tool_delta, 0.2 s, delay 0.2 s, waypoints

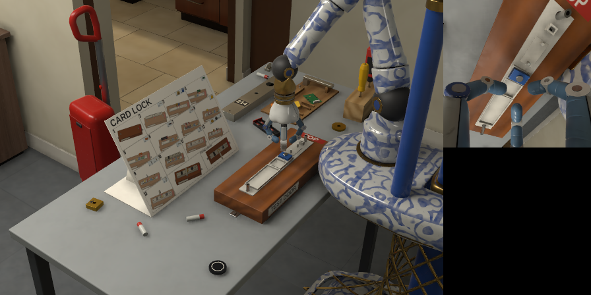R 191 1050 1556, 5 100 -5, 81 -7 -59, 35, tips 0 -26 132, 22 13 132, -22 12 133. Base. Camera 1151, 0 56 83, 100 0 0

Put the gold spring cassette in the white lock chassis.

R500501500500500500501t500501499i500500500m500499500 B493523496
